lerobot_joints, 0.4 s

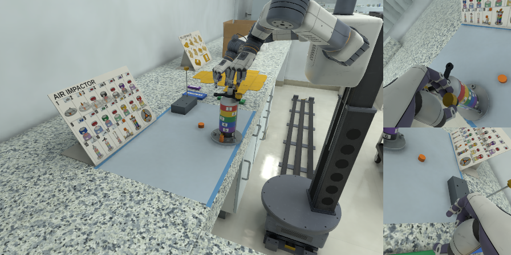R joints 76 48 -89 107 70 -48 15, 540 -110 114, 0 0 -100, 66 75 0, 37, tips 15 11 125, 15 82 125, 6 44 74, -10 40 66, -21 39 60. L joints 121 39 -119 129 81 -98 142, 442 213 230, 0 0 -100, -53 -85 0, 21, tips 15 -30 123, 24 -66 125, 6 -66 124, -10 -40 64, -21 -39 57. Torso joints 699. Base. Camera 390 1183 567, 21 -84 -49, -97 -24 0
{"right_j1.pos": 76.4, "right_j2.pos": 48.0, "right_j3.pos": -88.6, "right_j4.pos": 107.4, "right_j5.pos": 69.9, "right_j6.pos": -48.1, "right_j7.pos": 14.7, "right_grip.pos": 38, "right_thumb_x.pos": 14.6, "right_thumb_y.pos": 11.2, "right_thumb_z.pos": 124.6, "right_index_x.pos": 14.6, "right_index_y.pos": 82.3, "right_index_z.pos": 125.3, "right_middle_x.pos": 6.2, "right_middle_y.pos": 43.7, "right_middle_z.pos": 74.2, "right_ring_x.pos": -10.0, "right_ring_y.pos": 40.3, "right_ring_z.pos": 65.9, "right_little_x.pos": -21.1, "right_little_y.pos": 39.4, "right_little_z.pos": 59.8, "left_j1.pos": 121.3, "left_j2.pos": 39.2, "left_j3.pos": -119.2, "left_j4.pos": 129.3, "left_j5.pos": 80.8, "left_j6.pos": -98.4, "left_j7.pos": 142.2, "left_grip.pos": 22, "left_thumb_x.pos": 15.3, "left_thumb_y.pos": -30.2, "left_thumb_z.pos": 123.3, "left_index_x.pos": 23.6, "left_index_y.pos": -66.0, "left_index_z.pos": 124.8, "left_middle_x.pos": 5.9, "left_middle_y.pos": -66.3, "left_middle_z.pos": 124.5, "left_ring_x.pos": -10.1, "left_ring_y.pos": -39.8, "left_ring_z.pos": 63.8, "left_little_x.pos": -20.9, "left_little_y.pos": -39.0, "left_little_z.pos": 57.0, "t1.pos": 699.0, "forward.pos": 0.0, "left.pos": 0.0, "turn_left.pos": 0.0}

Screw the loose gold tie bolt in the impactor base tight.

{"right_j1.pos": 76.5, "right_j2.pos": 47.9, "right_j3.pos": -88.5, "right_j4.pos": 107.3, "right_j5.pos": 70.2, "right_j6.pos": -48.2, "right_j7.pos": 14.5, "right_grip.pos": 38, "right_thumb_x.pos": 14.6, "right_thumb_y.pos": 11.3, "right_thumb_z.pos": 124.6, "right_index_x.pos": 14.7, "right_index_y.pos": 82.3, "right_index_z.pos": 125.3, "right_middle_x.pos": 6.2, "right_middle_y.pos": 43.7, "right_middle_z.pos": 74.3, "right_ring_x.pos": -10.0, "right_ring_y.pos": 40.2, "right_ring_z.pos": 65.4, "right_little_x.pos": -21.7, "right_little_y.pos": 39.5, "right_little_z.pos": 59.4, "left_j1.pos": 124.4, "left_j2.pos": 53.6, "left_j3.pos": -122.2, "left_j4.pos": 138.3, "left_j5.pos": 63.9, "left_j6.pos": -80.8, "left_j7.pos": 105.6, "left_grip.pos": 5, "left_thumb_x.pos": 16.4, "left_thumb_y.pos": -47.1, "left_thumb_z.pos": 118.3, "left_index_x.pos": 22.5, "left_index_y.pos": -56.3, "left_index_z.pos": 122.8, "left_middle_x.pos": 5.9, "left_middle_y.pos": -56.9, "left_middle_z.pos": 121.5, "left_ring_x.pos": -10.0, "left_ring_y.pos": -39.6, "left_ring_z.pos": 59.1, "left_little_x.pos": -20.7, "left_little_y.pos": -39.0, "left_little_z.pos": 53.5, "t1.pos": 698.2, "forward.pos": 0.0, "left.pos": 0.1, "turn_left.pos": 0.0}
